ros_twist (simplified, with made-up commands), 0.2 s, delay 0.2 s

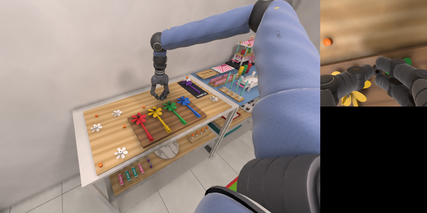R 771 -378 108, 1 1 -100, -21 -98 -1, 2, tips 0 -12 177, 15 12 178, -15 13 179. Base. Head -28 41. Camera 131 -46 659, 66 -35 -66, -47 -89 0

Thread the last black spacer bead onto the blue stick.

twist: {linear: {x: -0.071, y: -0.254, z: 0.068}, angular: {x: -0.04, y: 0.02, z: 0.00}}
gripper: {position: 0.000}
thumb: {thumb_x: 0.000, thumb_y: 0.000, thumb_z: 0.000}
index: {index_x: 0.000, index_y: 0.000, index_z: 0.000}
middle: {middle_x: 0.000, middle_y: 0.000, middle_z: 0.000}
cmd_vel: {linear: {x: 0.000, y: 0.000}, angular: {z: 0.00}}
head: {pan: 0.00, tilt: 0.00}
